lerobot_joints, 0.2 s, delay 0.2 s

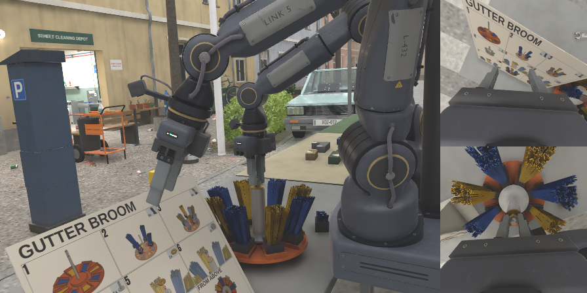R joints -79 57 -58 100 35 59 29, 378 49 206, 0 0 -100, -33 -95 0, 18. L joints 28 -9 -7 114 -16 41 -9, 345 462 303, 37 15 -92, 37 -93 0, 66. Torso joints 570. Base. Camera -47 905 473, 52 -84 -18, -85 -52 -6
{"right_j1.pos": -79.2, "right_j2.pos": 57.2, "right_j3.pos": -58.3, "right_j4.pos": 100.3, "right_j5.pos": 34.5, "right_j6.pos": 59.4, "right_j7.pos": 29.2, "right_grip.pos": 17, "left_j1.pos": 28.1, "left_j2.pos": -8.7, "left_j3.pos": -7.0, "left_j4.pos": 113.7, "left_j5.pos": -15.5, "left_j6.pos": 41.1, "left_j7.pos": -8.8, "left_grip.pos": 60, "t1.pos": 570.4, "forward.pos": 0.0, "left.pos": 0.0, "turn_left.pos": 0.0}

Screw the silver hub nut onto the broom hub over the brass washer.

{"right_j1.pos": -84.2, "right_j2.pos": 66.0, "right_j3.pos": -69.7, "right_j4.pos": 100.7, "right_j5.pos": 46.4, "right_j6.pos": 66.0, "right_j7.pos": 75.9, "right_grip.pos": 8, "left_j1.pos": 28.0, "left_j2.pos": -8.8, "left_j3.pos": -6.9, "left_j4.pos": 113.6, "left_j5.pos": -15.5, "left_j6.pos": 41.4, "left_j7.pos": -8.7, "left_grip.pos": 60, "t1.pos": 569.1, "forward.pos": 0.0, "left.pos": 0.2, "turn_left.pos": 0.0}
